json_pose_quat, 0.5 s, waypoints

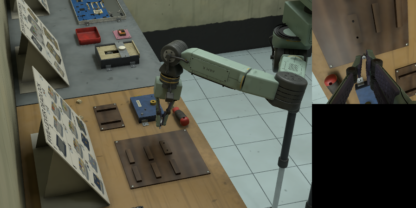R 712 123 73, 18 4 -98, 97 -15 17, 8. Base. Camera 982 1520 1063, -15 -82 -55, -98 18 -1
{"arm": {"position": [0.712, 0.123, 0.073], "rotation": [0.045, 0.754, 0.650, 0.080], "gripper": 0.008}, "base": [0.000, 0.000, 0.000]}

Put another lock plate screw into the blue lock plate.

{"arm": {"position": [0.707, -0.063, 0.077], "rotation": [0.085, 0.717, 0.687, 0.076], "gripper": 0.005}}
